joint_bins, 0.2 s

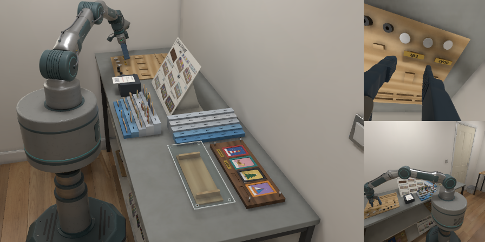R joints -73 68 46 -12 53 74, 308 761 73, 22 16 -96, -10 98 15, 61. Torso joints 194. Base. Camera 309 -1542 974, 13 84 -52, 99 -14 3

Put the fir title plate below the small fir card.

128 131 124 128 128 128 173 128 128 128 128
